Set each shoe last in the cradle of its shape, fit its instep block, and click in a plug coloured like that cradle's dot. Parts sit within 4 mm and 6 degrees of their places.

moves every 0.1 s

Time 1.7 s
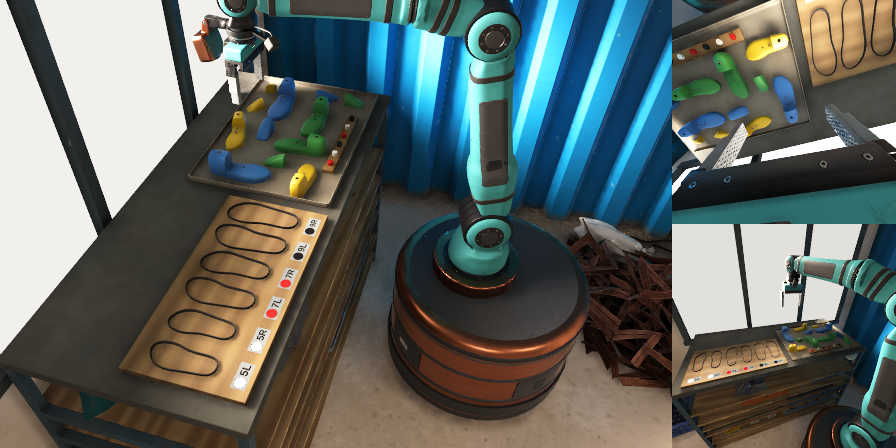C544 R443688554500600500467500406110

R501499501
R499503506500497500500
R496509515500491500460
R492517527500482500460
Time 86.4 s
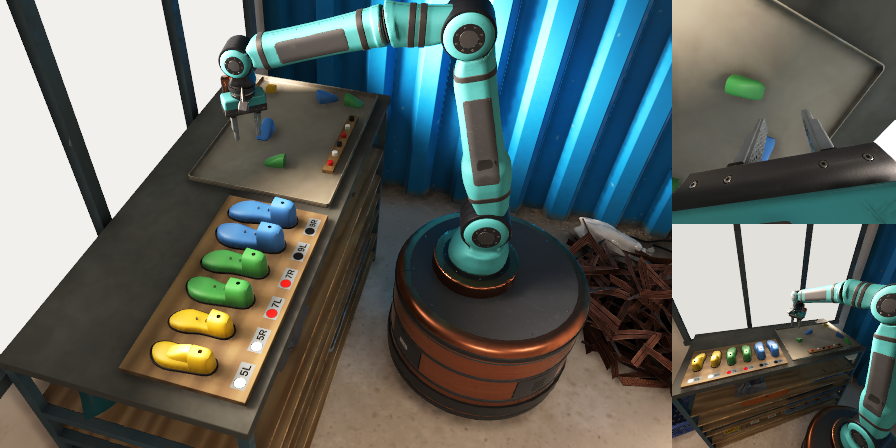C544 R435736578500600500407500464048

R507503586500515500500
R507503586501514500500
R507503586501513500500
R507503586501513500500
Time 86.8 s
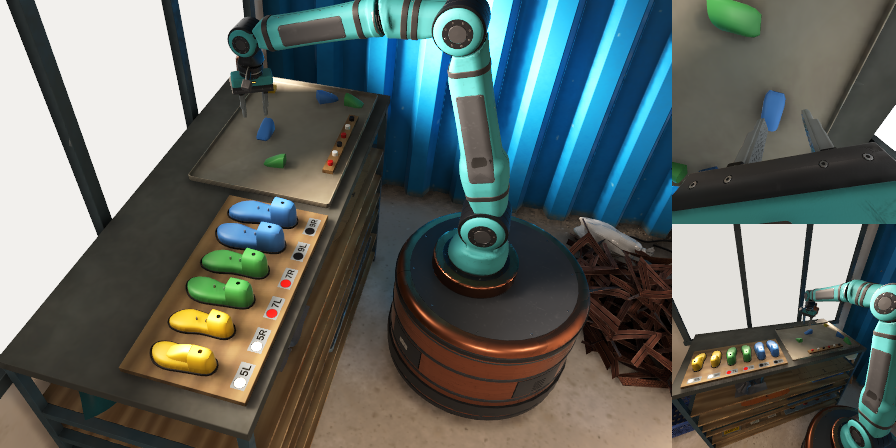C544 R437738607500600499402500480048

R507503586501512500500
R507503586501512500500
R507503586501511500500
R508503586501511500500
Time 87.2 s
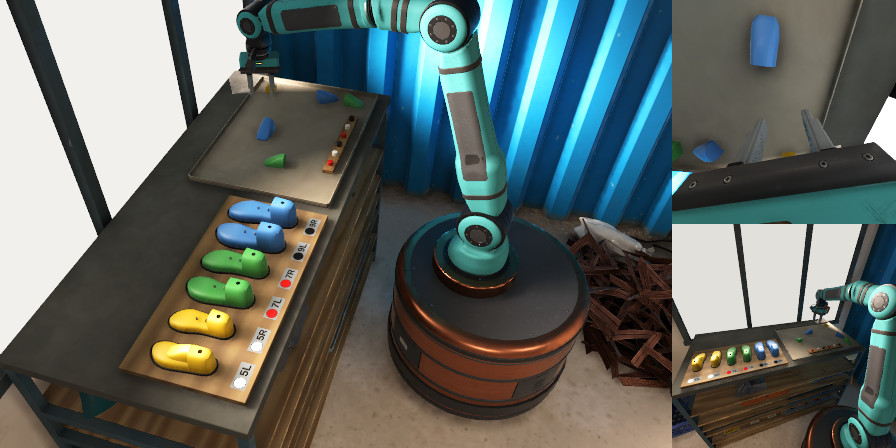C544 R439739635500600499400500493048

R507505584501509500500
R507508580501508500500
R505512568501506500500
R504516551501505500500
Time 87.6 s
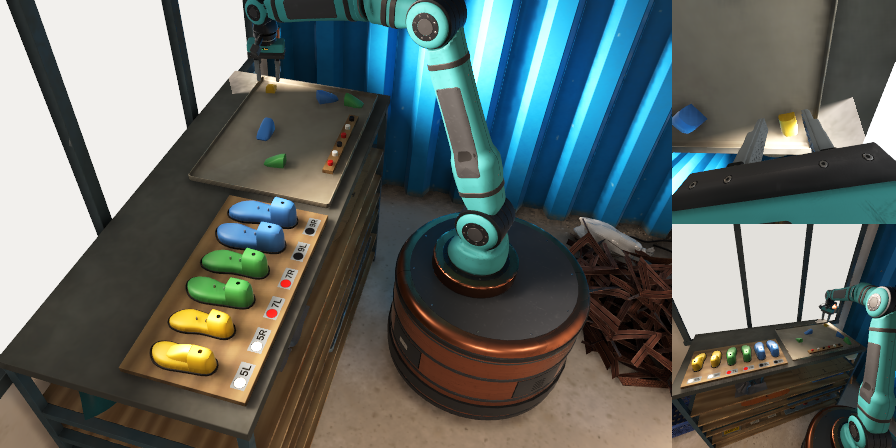C544 R441742661500600499400500502048

R502514531
R501509515
hold
hold
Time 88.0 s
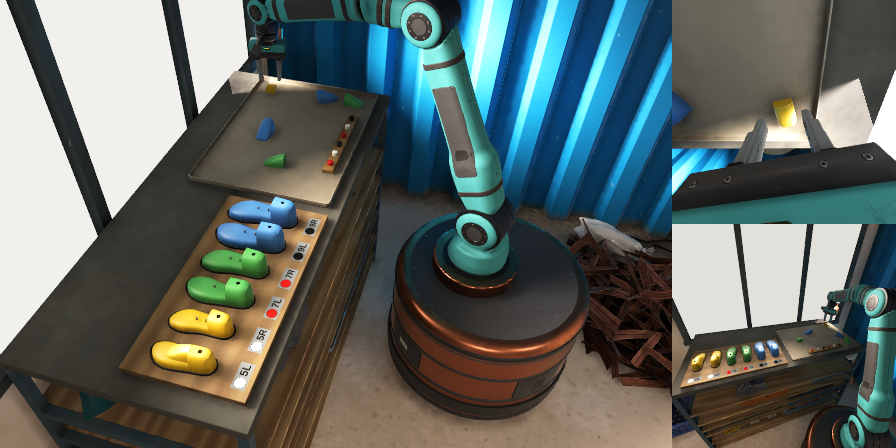C544 R441746667500600500400500504048

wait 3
R500499498
R500499497
hold
hold
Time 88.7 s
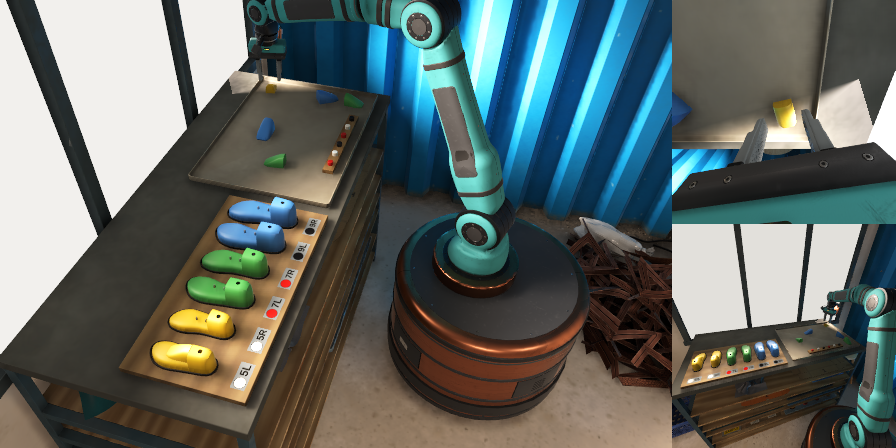C544 R441746666500600500400500504048

hold
R500505499
R500511499
R500519499
R500522498
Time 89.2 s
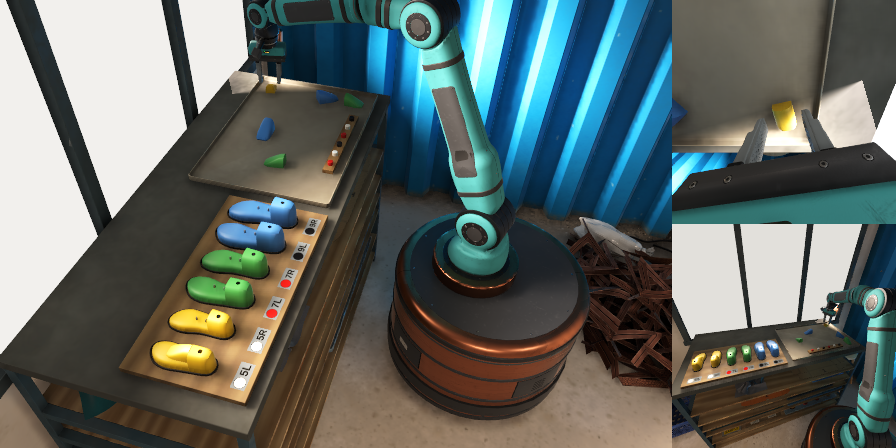C544 R441748666500600500400500504048

R501519498
R501513499
R501507499
hold
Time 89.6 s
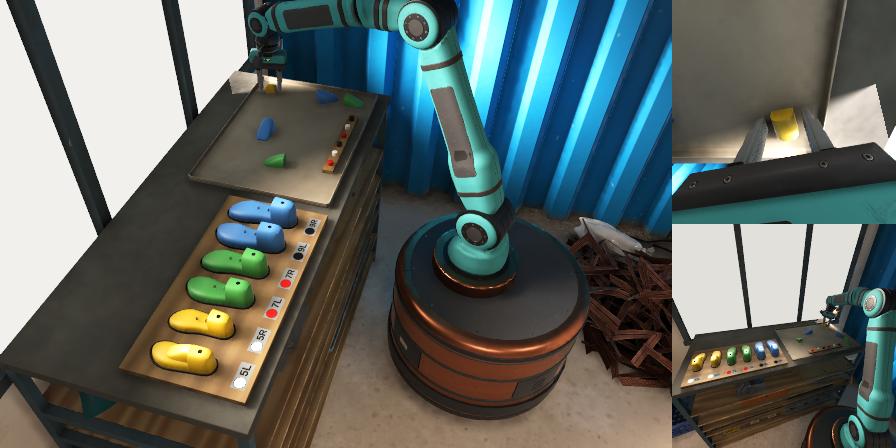C544 R441755666500600500400500504048

hold
R500498499500500500468
hold
hold
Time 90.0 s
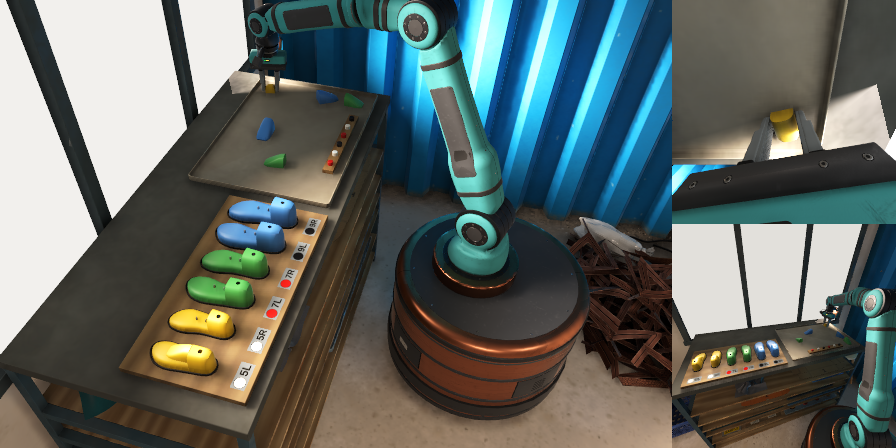C544 R441755666500600500400500504031

hold
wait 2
R501486496
R500475490500499500500
R499464473500498500500
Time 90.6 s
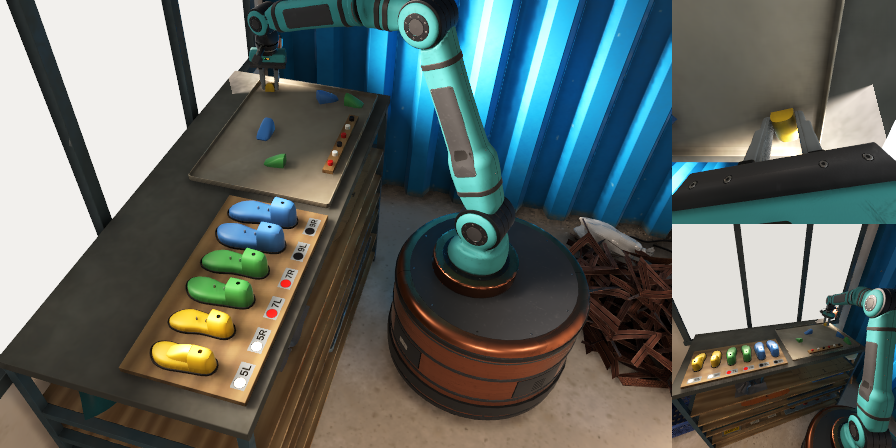C544 R440752665500600500400500504031

R497464454500496500500
R496471434500493500500
R495479422500491500500
R495488416500490500500
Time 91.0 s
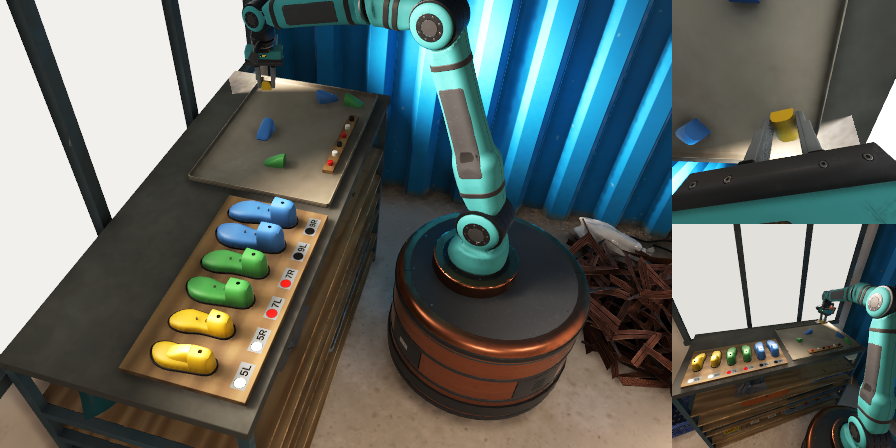C544 R440742647500600500400500497031

R494492414500489500500
R495494414499488500500
R495495414499487500500
R495495414499486500500
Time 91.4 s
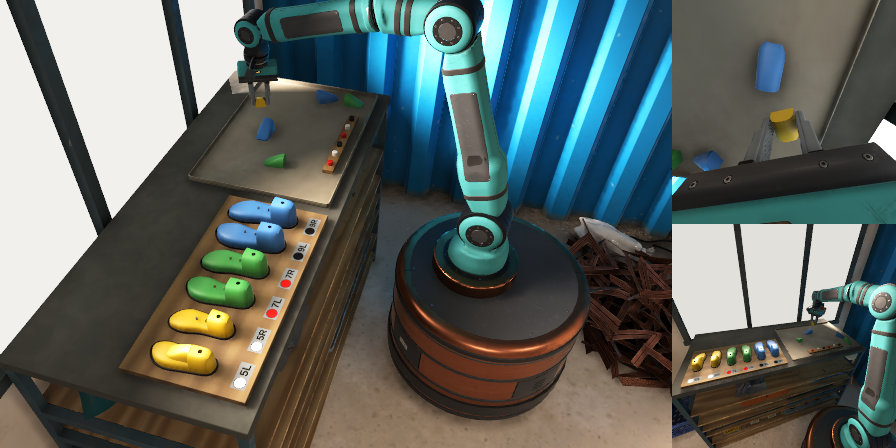C544 R438740619500600500401500484031

R494494413499485500500
R494495413499484500500
R494495413499484500500
R495495414499484500500
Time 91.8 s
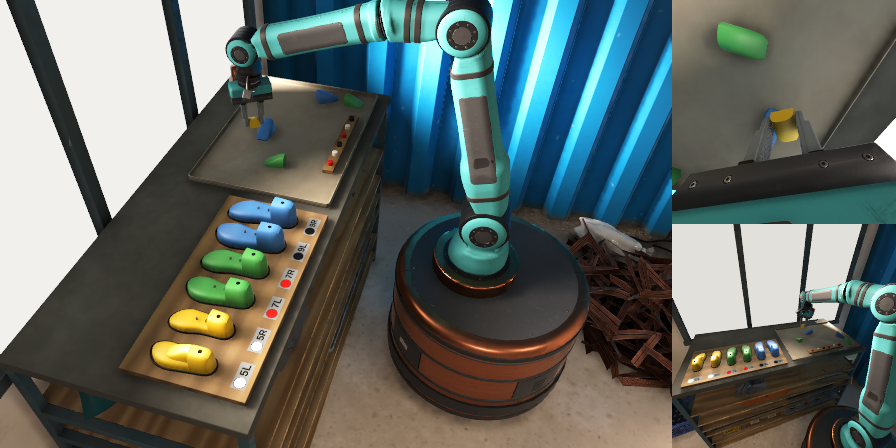C544 R437739590500600500406500467031

R495495414499483500500
R495495414499483500500
R495495414499483501500
R495495414499483501500
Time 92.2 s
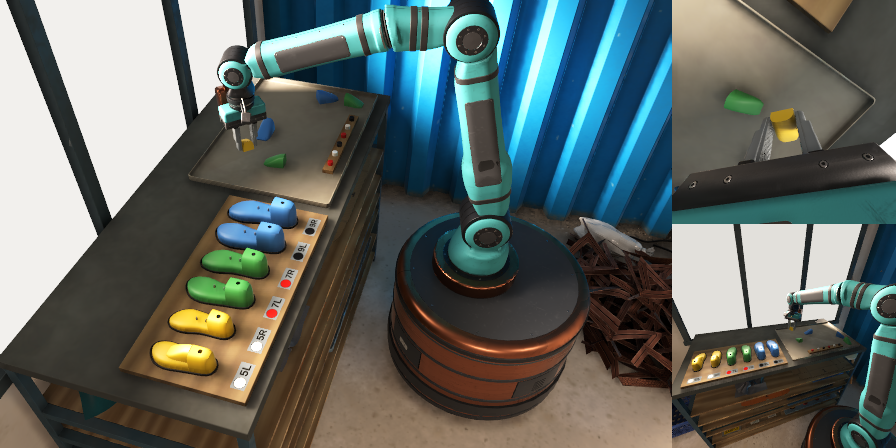C544 R435738562500600500414501450031

R494494414499482501500
R494494414499482500500
R494494414499482500500
R495495414499483500500
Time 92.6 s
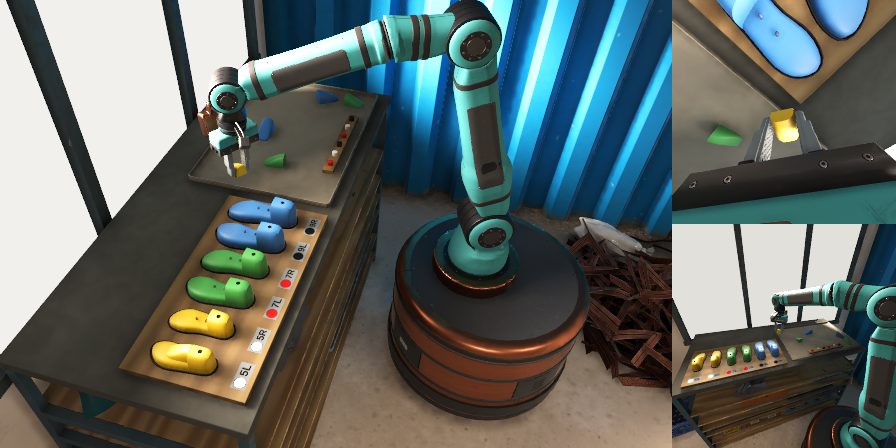C544 R434736533500600500426500433031

R495495414499483500500
R494495414499484500500
R494495414499484500500
R494495414499484500500
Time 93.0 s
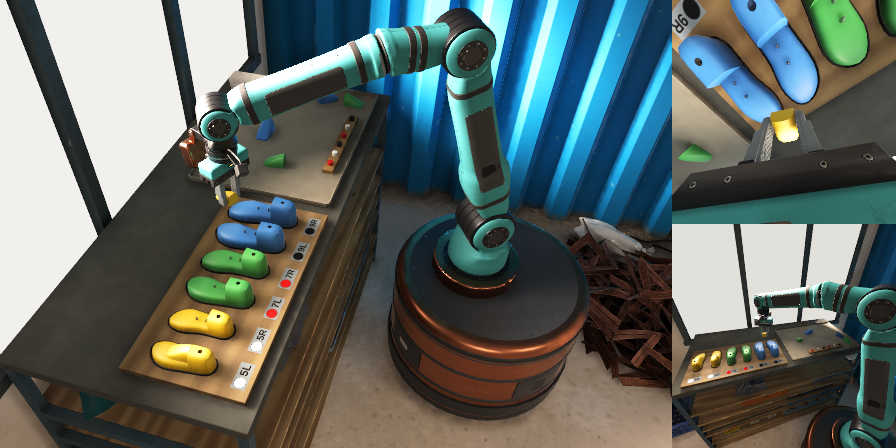C544 R432735505500600500440500420031

R494495414499484500500
R495495414499485500500
R494495414499486500500
R494495414499487500500
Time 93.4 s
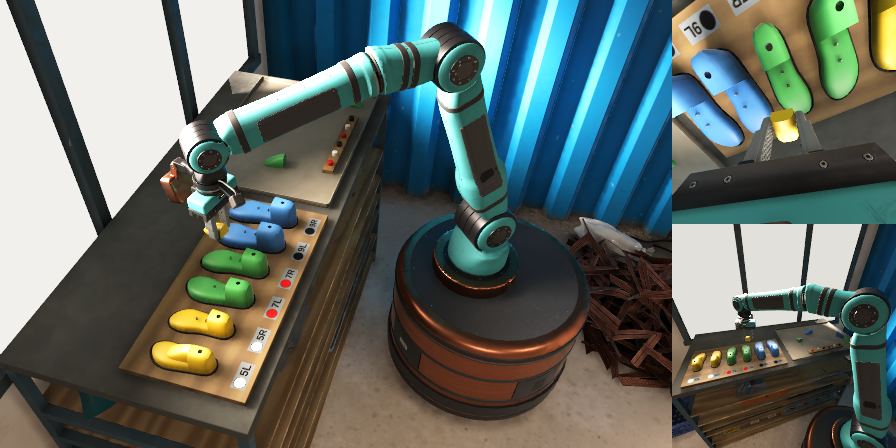C544 R431734480500600500453500412031

R494495414499488500500
R495497414500488500500
R495501415499489500500
R495511423499491500500
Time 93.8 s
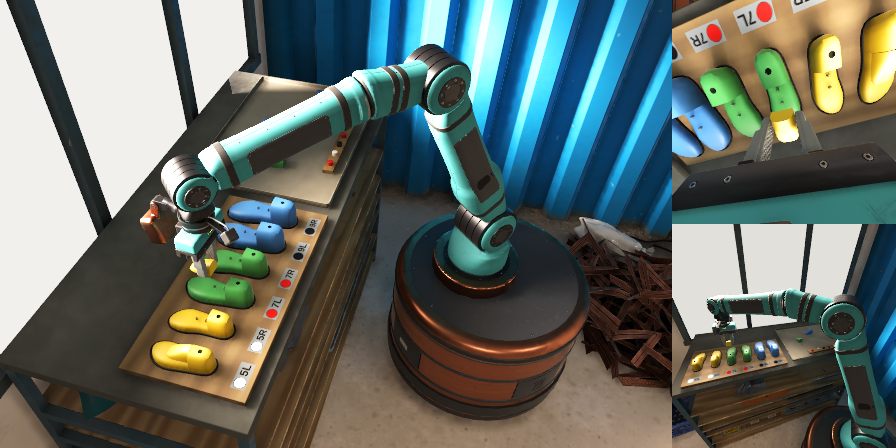C544 R430733448500600501467501405031

R496521434499493500500
R497528456
R499528475
R500520490
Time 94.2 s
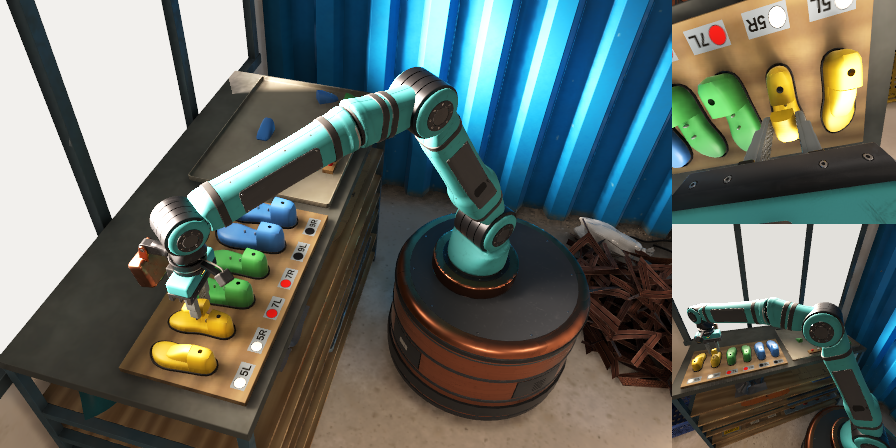C544 R428741430500600500473500404031

hold
R501502500
hold
hold
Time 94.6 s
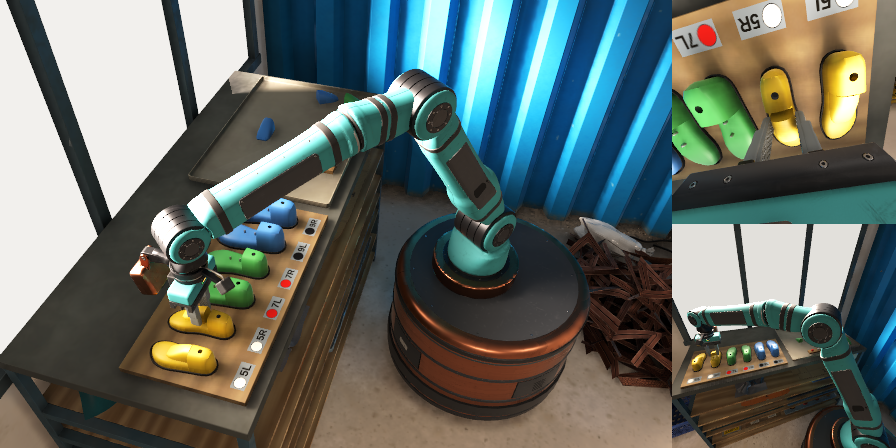C544 R428744429500600500473500404031

hold
hold
hold
R502498502
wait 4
R503499500
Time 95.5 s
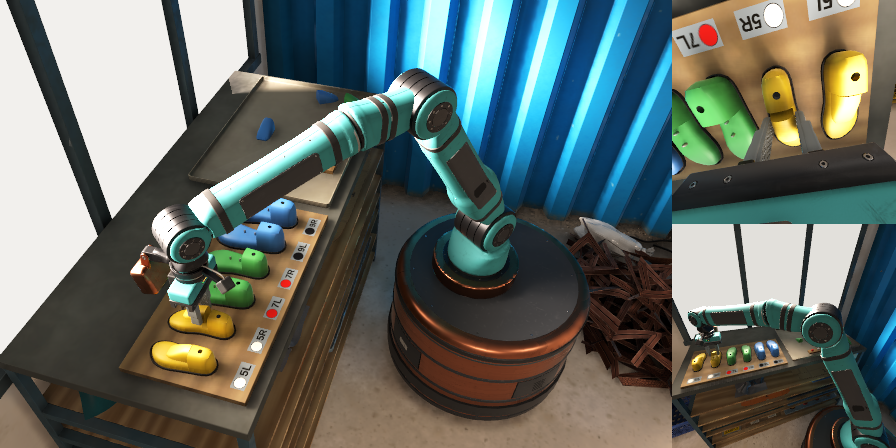C544 R429744430500600500473500404031

R505501500
R505504499
R503507500
R502508500
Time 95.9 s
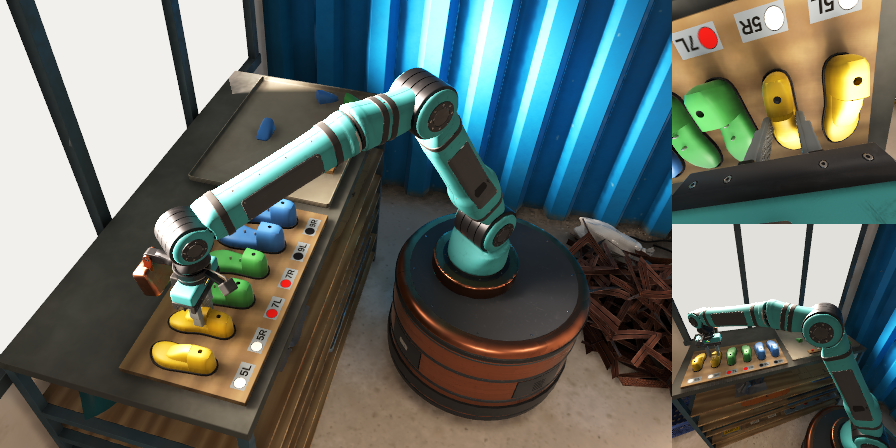C544 R430745430500600500473500404031

R501508501
R501505501
hold
hold
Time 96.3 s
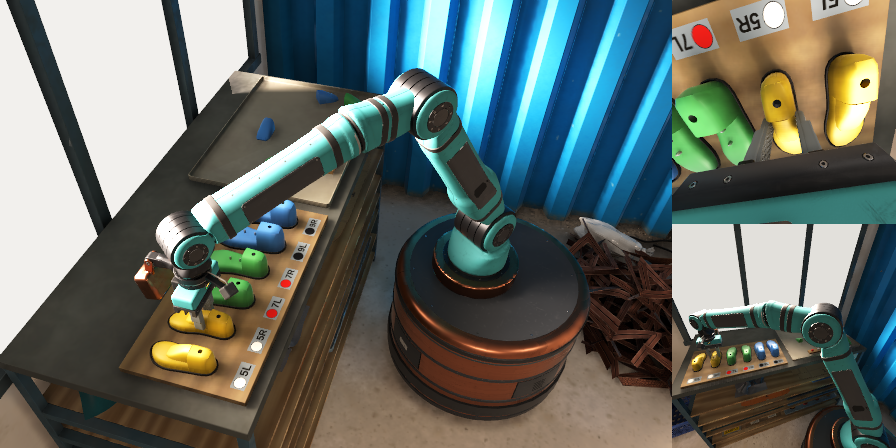C544 R430748430500600500473500404031

R501499500500500500514
hold
hold
hold
R501496501
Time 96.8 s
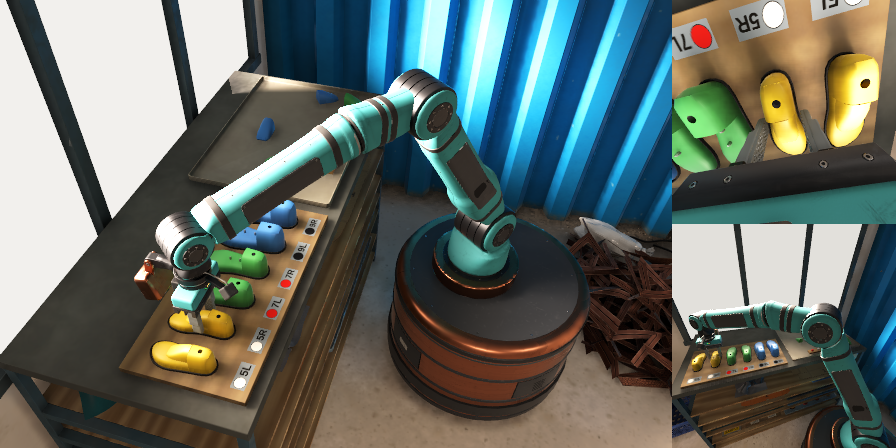C544 R430748429500600500473500404045

R501486501
R501473502
R502460506
R504454514500499501507
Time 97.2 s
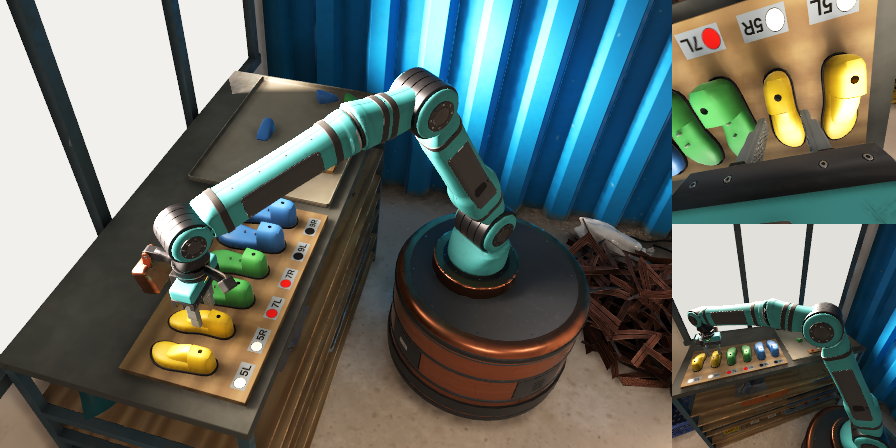C544 R430742430500600500473500404045

R508459532
R512469551
R516482568
R517492577500499500500
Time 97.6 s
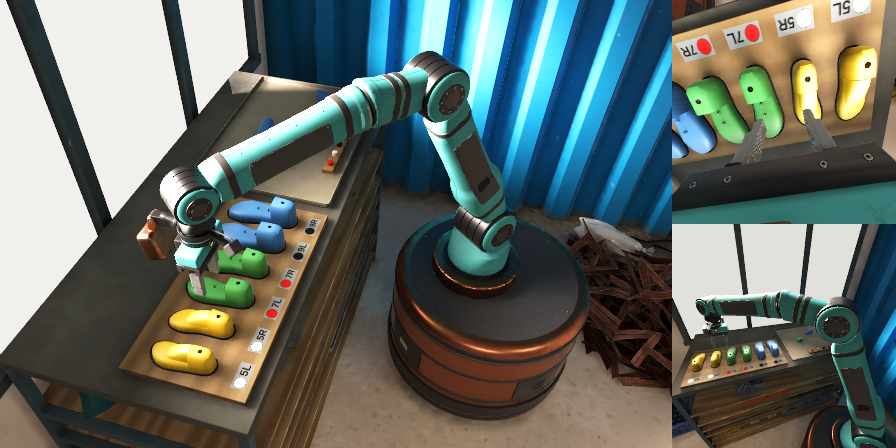C544 R432731441500600500474500403052

R518500582
R519504583
R519505584500499500500
R519505584501498500500
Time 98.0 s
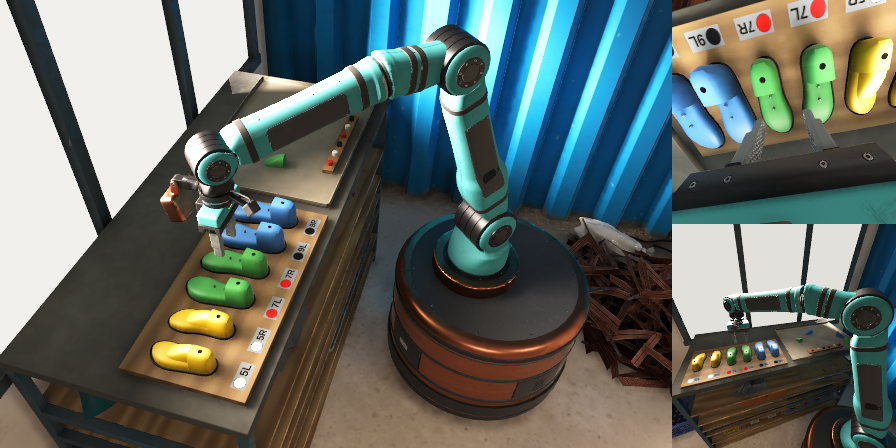C544 R437732471500600499475499403052

R519505584
R519505583501498500500
R519505583
R519506583500498500500
